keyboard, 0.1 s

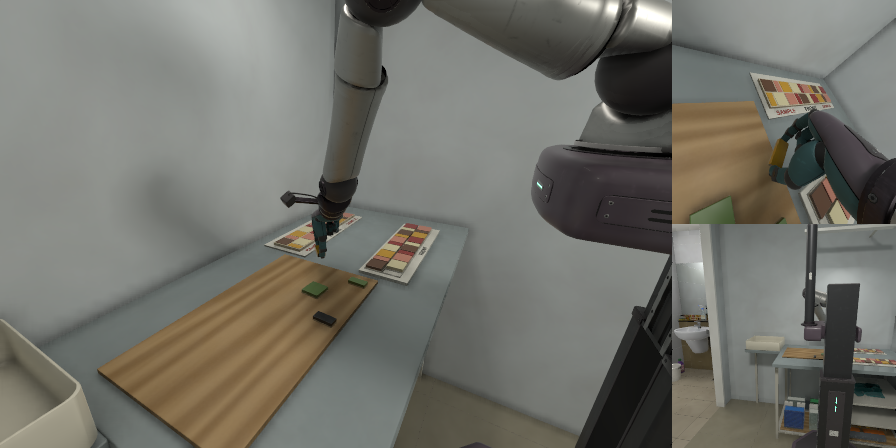R -35 335 723, -1 100 6, -23 -6 97, 26, tips 15 18 124, 15 74 125, 6 45 63, -10 42 56, -21 41 51. Base. Camera 1212, 1 35 94, 100 -2 0

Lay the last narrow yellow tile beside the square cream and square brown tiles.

> d16 r1 s1 q4 x15 middle 0 1 -1 little 0 1 0
